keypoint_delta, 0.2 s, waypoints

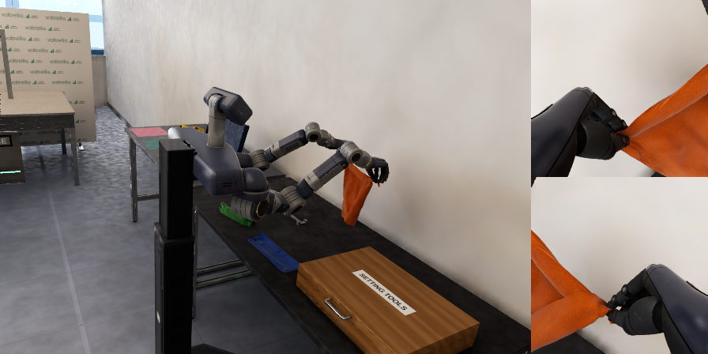R 516 598 1664, 37 91 20, 73 -42 54, 0, tips 16 41 125, 25 52 126, 3 49 126, -12 47 122, -27 49 109. L 427 594 1850, 38 91 18, -88 42 -23, 0, tips 14 -40 125, 21 -50 126, 3 -48 126, -13 -47 122, -28 -49 110. Base. Camera 1799, 3 35 94, 100 -8 0

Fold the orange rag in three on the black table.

R501502491487501514488501513t501522491i495485494m501494497r500500500l499499500 L494490498501501500501501500t504479491i498512495m501507497r500500500l500500500 B500500500
